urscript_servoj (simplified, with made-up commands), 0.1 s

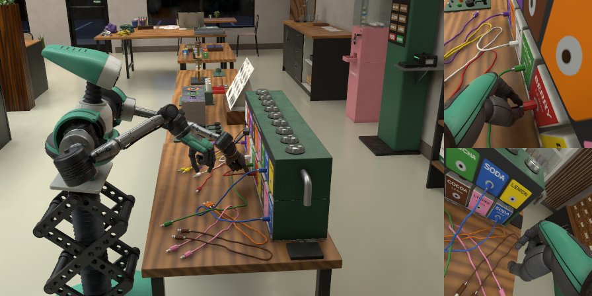R joints 115 84 -87 124 -106 81 -131, 467 -330 265, 1 -1 -100, 98 -18 2, 14, tips 15 27 124, 15 67 125, 6 43 74, -10 40 66, -22 39 60. L joints 81 10 -82 63 36 -98 162, 657 82 64, 55 -11 -83, 13 -97 21, 0, tips 11 -40 124, 16 -56 127, 6 -45 63, -10 -43 56, -22 -42 51. Torso joints 227. Base. Camera 480 -1735 875, 3 93 -36, 100 -4 -2
right: servoj([2.0063, 1.4735, -1.5114, 2.1555, -1.8552, 1.4162, -2.2831])
right: rq_move(219)
right: set_thumb([0.015, 0.027, 0.124])
right: set_index([0.015, 0.067, 0.125])
right: set_middle([0.006, 0.043, 0.074])
right: set_ring([-0.010, 0.040, 0.066])
right: set_little([-0.022, 0.039, 0.060])
left: servoj([1.4205, 0.1673, -1.4241, 1.1005, 0.6339, -1.7117, 2.8311])
left: rq_move(255)
left: set_thumb([0.011, -0.040, 0.124])
left: set_index([0.016, -0.056, 0.127])
left: set_middle([0.006, -0.045, 0.063])
left: set_ring([-0.010, -0.043, 0.056])
left: set_little([-0.022, -0.042, 0.051])
set_torso([0.227])
set_base([0.000, 0.000, 0.0000])

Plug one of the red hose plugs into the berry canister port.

right: servoj([2.0041, 1.4744, -1.5132, 2.1553, -1.8565, 1.4134, -2.2834])
right: rq_move(218)
right: set_thumb([0.015, 0.026, 0.124])
right: set_middle([0.006, 0.044, 0.074])
right: set_little([-0.021, 0.039, 0.060])
left: servoj([1.4299, 0.1899, -1.4452, 1.1427, 0.6541, -1.7150, 2.8472])
left: set_thumb([0.016, -0.040, 0.122])
left: set_index([0.017, -0.051, 0.123])
left: set_middle([0.006, -0.044, 0.070])
left: set_ring([-0.010, -0.040, 0.060])
left: set_little([-0.021, -0.040, 0.056])
set_base([0.000, 0.000, -0.0010])
